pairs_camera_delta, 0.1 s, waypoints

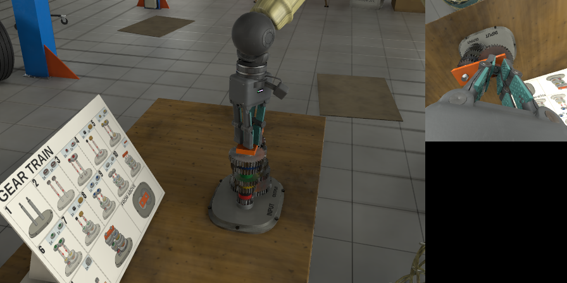R 79 -12 1030, -1 88 47, -75 30 -58, 15. Base. Camera 688, 1 -88 -48

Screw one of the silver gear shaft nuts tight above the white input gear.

position x=+0 y=+2 z=-1 rotation rx=-0.3 ry=+47.4 rz=+25.8 grip=-8 | base forward=+0 left=+0 turn_left=+0.0
